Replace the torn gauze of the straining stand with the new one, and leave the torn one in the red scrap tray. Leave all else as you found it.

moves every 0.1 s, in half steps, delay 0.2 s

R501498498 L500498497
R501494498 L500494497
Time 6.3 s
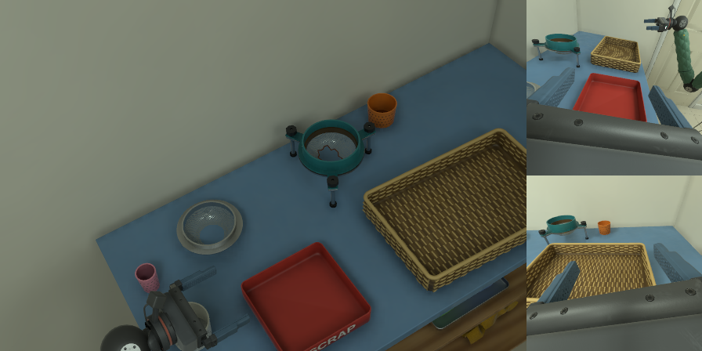C550 R627771461449518584582482554110e679861341 L458772405582513555555508417110e429836273

R500486497e497490503 L501488498e500490506
R500476497e497480503 L501476498e502480504
R503468497e497470500 L500468497e502470504
R503460497e497462503 L501458496e502462504
R501450498e498456509 L501450498e499456507
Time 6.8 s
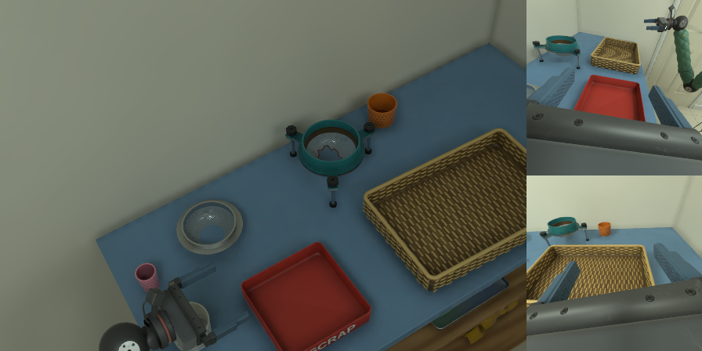C550 R627768461449518584582482554110e680859342 L458769405582513555555508417110e429834273

R500442497e500452516 L501442498e497452510
R500448497e500454513 L500448497e499454507
R501456498e498458506 L500456497e500458506
R501456498e497460503 L500458497e502460504
R501452498e498456506 L501454498e502456507
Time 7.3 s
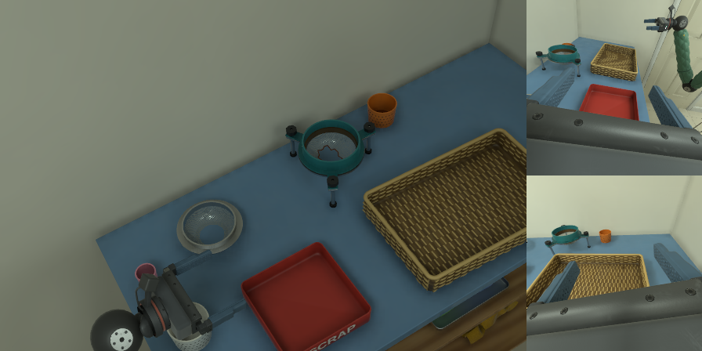C550 R627756461449518584582482554110e680847343 L458757405582513555555508417110e429823273

R500454497e498456506 L501454498e502458507
R500456497e497458503 L501456498e502458507
R501454498e496456505 L500454497e500456506
R501456498e496458502 L500456497e502456504
R501454498e496456505 L500452497e500456506
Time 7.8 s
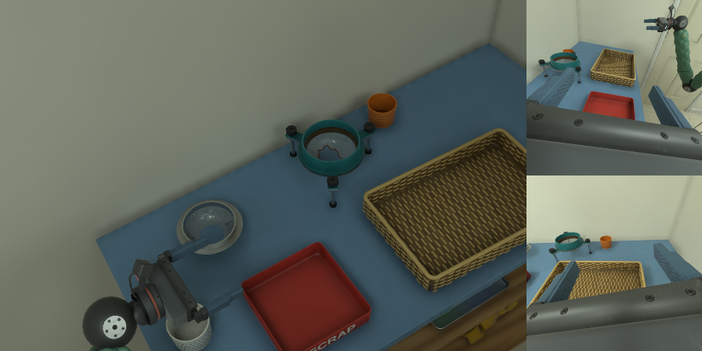C550 R627745461449518584582482554110e680836343 L458745405582513555555508417110e429812273

R500454497e498456506 L501452498e500456506
R500454497e497456503 L501454498e502456507
R501452496e498454506 L500452497e502456507
R503454497e496456505 L501456496e502458504
R501452498e496456507 L501454496e500456506
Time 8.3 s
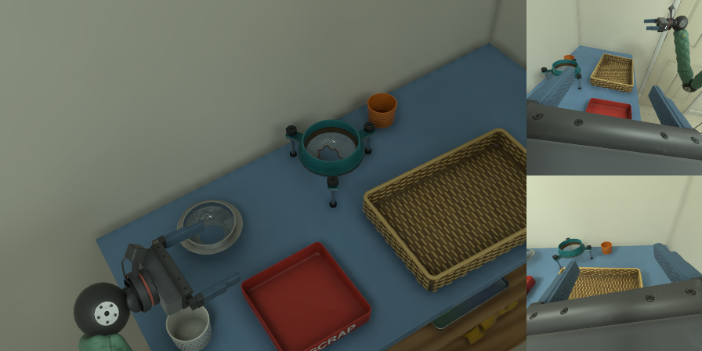C550 R627733461449518584582482554110e680825343 L458734405582513555555508417110e429800273

R501454498e496456505 L501456498e500456506
R500456497e497458503 L500454497e502456507
R500454497e496456505 L500452497e502456507
R500452497e498456506 L500452497e502456507
R503454497e498456506 L501454498e502456507
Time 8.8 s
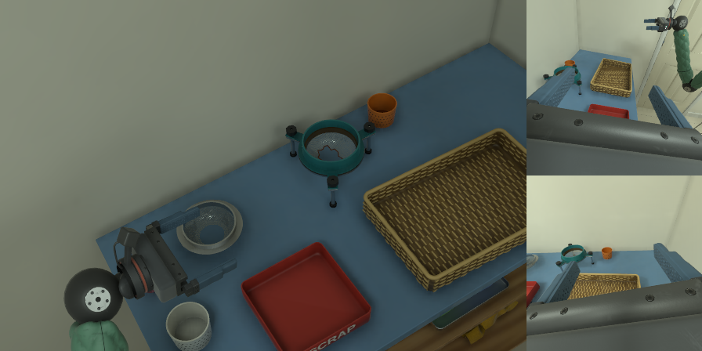C550 R627722461449518584582482554110e680813343 L458722405582513555555508417110e429789273

R503460497e497458500 L501460498e502458504
R501468498e492462494 L501468498e506462502
R500476497e493474496 L500478497e506474502
L501488496
hold
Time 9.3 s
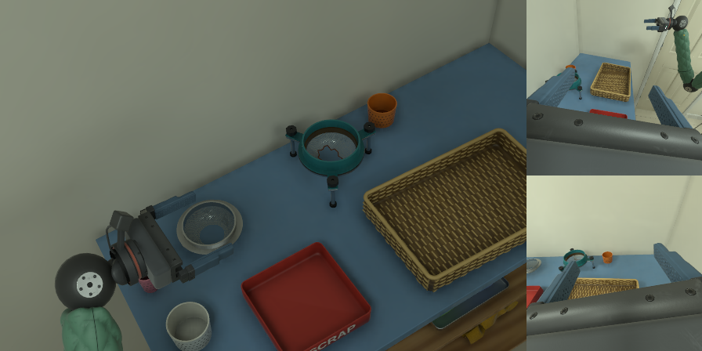C550 R627712461449518584582482554110e680802342 L458713406582513555555508417110e429778273

hold
hold
hold
R487504500493502505460
R469516505481504510460
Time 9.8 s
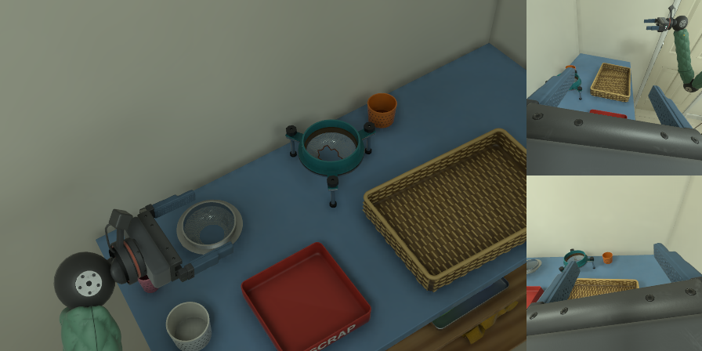C550 R627711461449518584582482554110e679801341 L458712405582513555555508417110e429776273

R443534515466508518460
R424546522455512525460
R412554523450516528500
R410556523448520527500
R409556520448524527500e369508549
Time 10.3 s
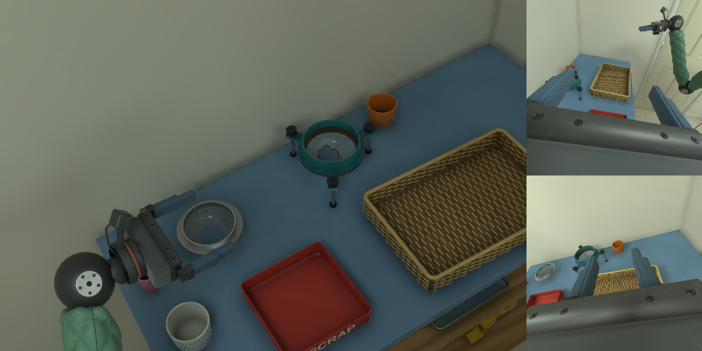C550 R614720465451532581587508549045e667803349 L458712405582513555555508417110e429776273

R411554521448526527500e360504544
R411554521450528525500e394494541
R408556522448532524500e451484548
R411558521448534521500e495476556
R415558522451536521500e505472562
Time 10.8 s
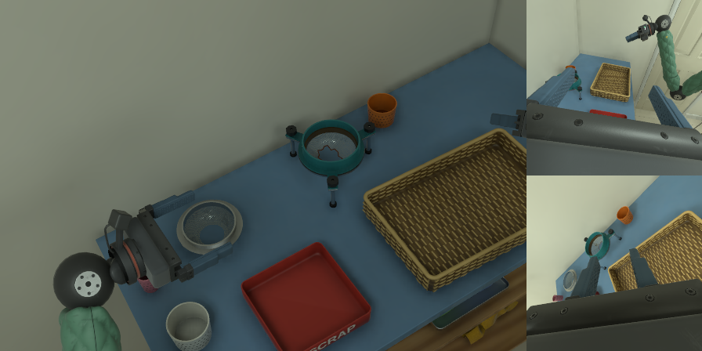C550 R590736471458557570587546515045e637805359 L458712405582513555555508417110e429776272

R414556524452540519500e498470564
R415556522454540516500e491468566
R412554520456542515500e484464568
R412556520456546515500e479462568
R411554521456548512500e470456572
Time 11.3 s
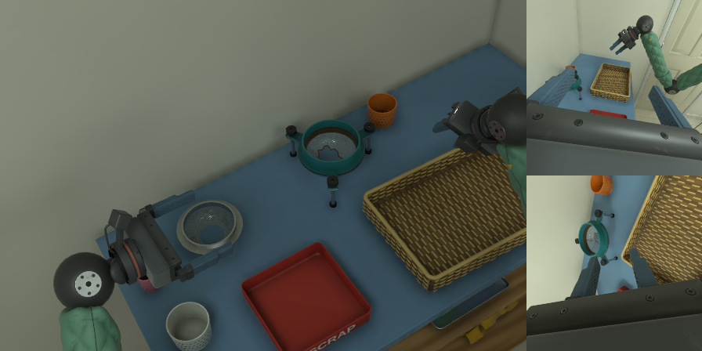C550 R566751478468578554575556464045e636798374 L458712405582513555555508417110e429776272

R411554521458548509500e464454570
R412552520461550506500e459450570
R415552520462552504500e454450566
R414550521463554503500e449444567
R415550520466554500500e443442564
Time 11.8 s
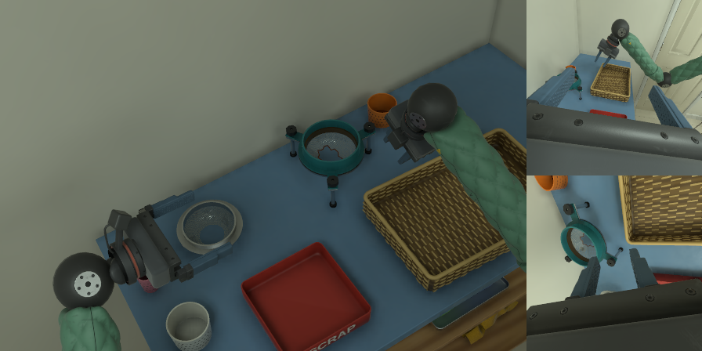C550 R542767484481593533543538418045e629788391 L458712405582513555555508417110e429776272

R415550520469554497500e436436563
R412554520468556494500e428430562
R422558518470558493500e428428557
R436560514474554491500e431434547
R464540506482536493500e451456529
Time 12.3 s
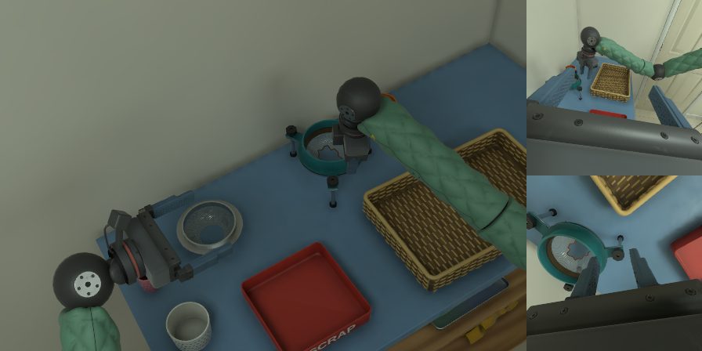C550 R519781489495599510497510400045e615773407 L458712405582513555555508417110e429776272

Re475480510
R503498497
R504494498500500503500
R501500498
R497514500e497488510
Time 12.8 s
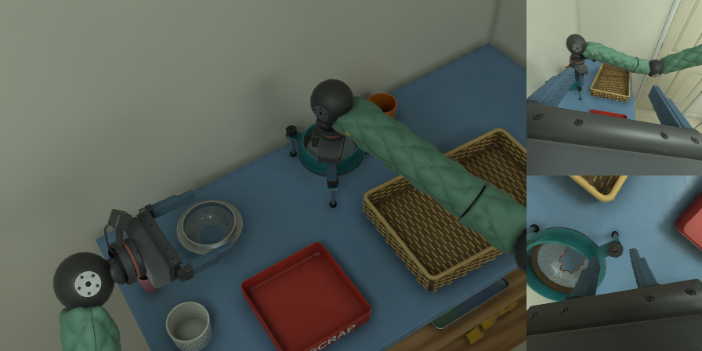C550 R512789491501600500476500403045e607765413 L458712405582513555555508417110e429776272

R496530499502500501500e507486514
R500534500e503490508
R503532497
R503528497 L504496498
R503522497
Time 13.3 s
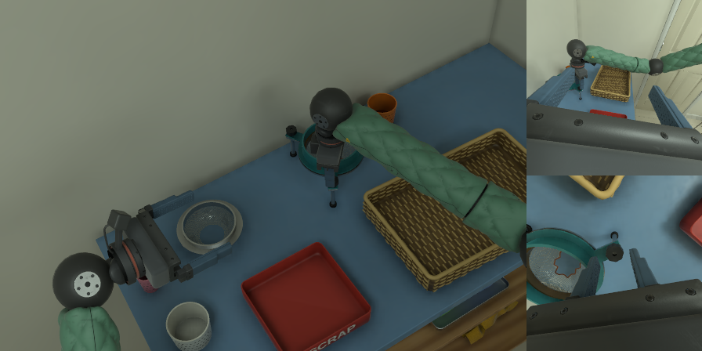C550 R511795491500600500476500403045e610764414 L458712405582513555555508417110e429776272

R501514498
R501508498
hold
hold
R503496500500500500460
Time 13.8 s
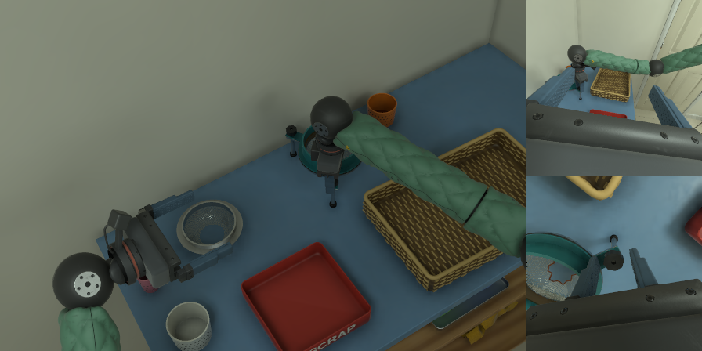C550 R511800491500600500476500403045e610765413 L458712405582513555555508417110e429776272

R503496500500500500460
R503496500500500503460
R504498498500500503474
R504498498500500500500
hold
hold
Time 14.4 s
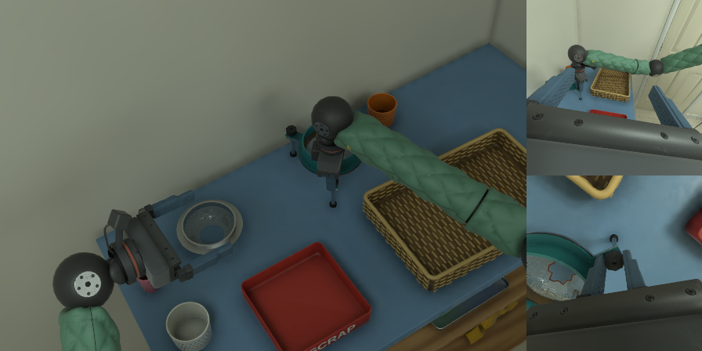C550 R511800491499600500476500403026e610765413 L458712405582513555555508417110e429776272

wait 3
R502498488
R503498479
R502498467
R501498459
R501498453
R500498450
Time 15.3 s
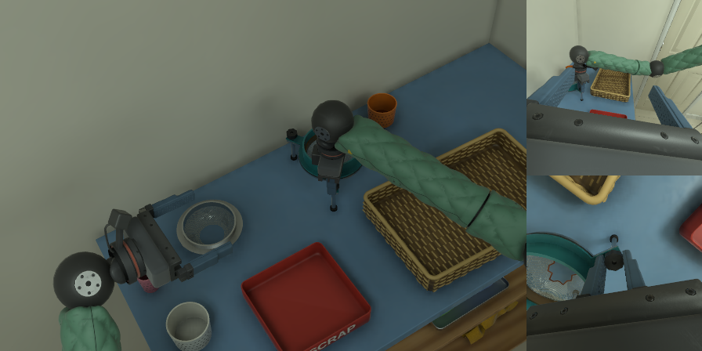C550 R511800487500600500476500403026e612767412 L458712405582513555555508417110e429776272

R501498453
R501498453
R501498459
R501498464
R503498471
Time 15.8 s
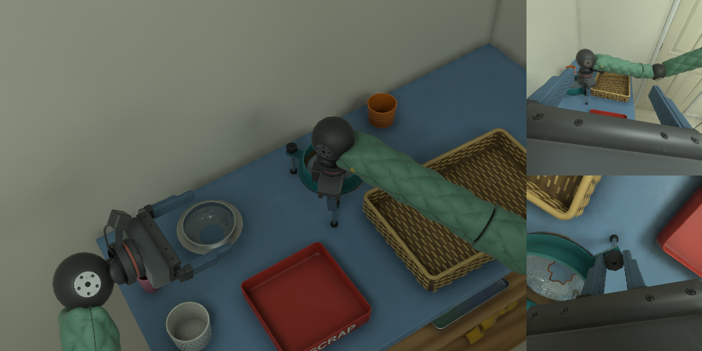C550 R511800475500600500476500403026e615772408 L458712405582513555555508417110e429776272

R502498476
hold
hold
hold
hold
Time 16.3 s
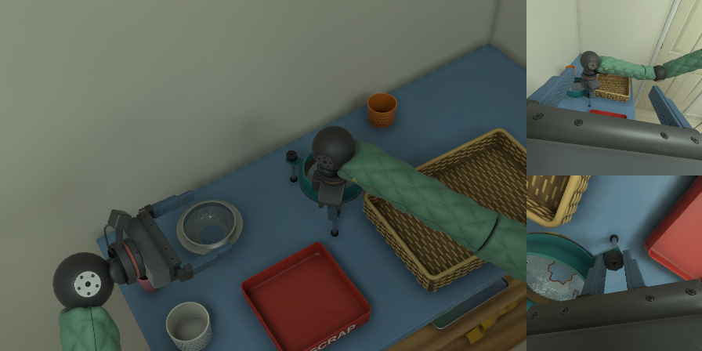C550 R511800470500600500476500403026e616775405 L458712405582513555555508417110e429776272

R503498497500486500500
R503498497500468500500
R501496498500434500500e521456544
R501496498500404500500e533434563
R504496498500388500500e538418572
R506496500500388500500
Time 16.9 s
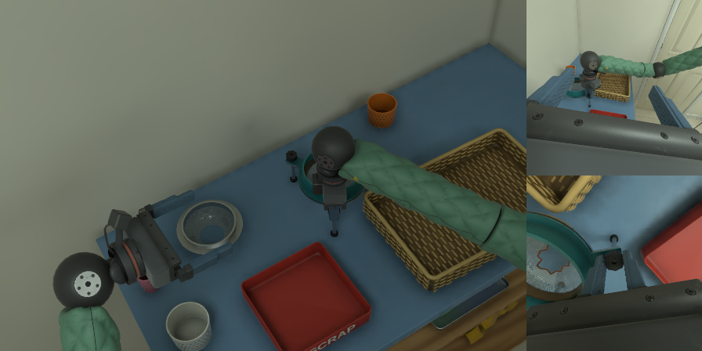C550 R510800469500600500509500400026e619771409 L458712405582513555555508417110e429776272

R506496500500388500500
R503496500500388500500
R503496500500388500500
R504496501500388500500
R504496501500386500500
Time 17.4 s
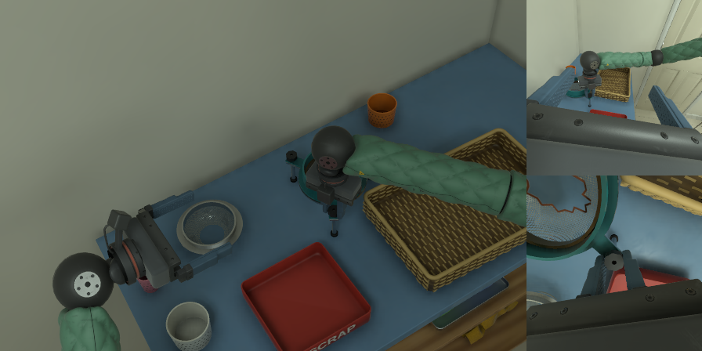C550 R510800469500600499589500455026e628755422 L458712405582513555555508417110e429776272

R504496501500386500500
R504496501500386500500
R504496501500388500500
R503496500500388500500
R503496500500386500500
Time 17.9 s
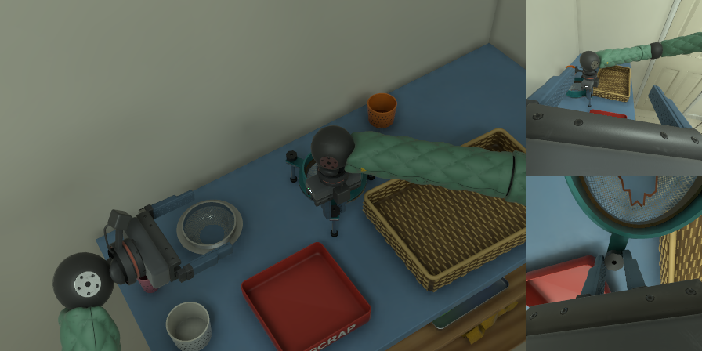C550 R511800469501600499585500553026e631745429 L458712405582513555555508417110e429776272

R503496500500388500500e488476511
R503496500500388500500
R503496500500390500500
R503496500500386500500
R503496500500386500500
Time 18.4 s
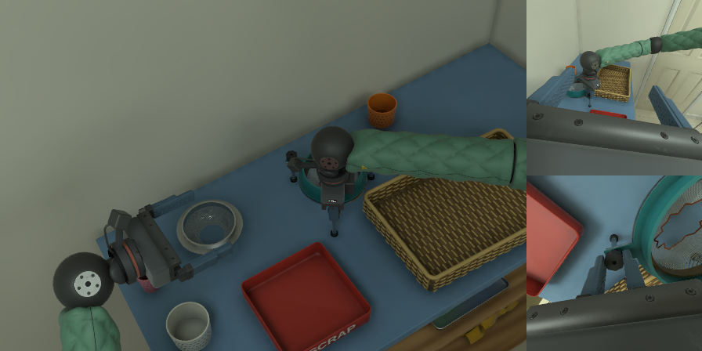C550 R511800469501600500500500600026e632737433 L458712405582513555555508417110e429776272

R503496500500386500500
R503496500500388500500
R503496500500388500500
R503496500500386500500
R503496500500388500500
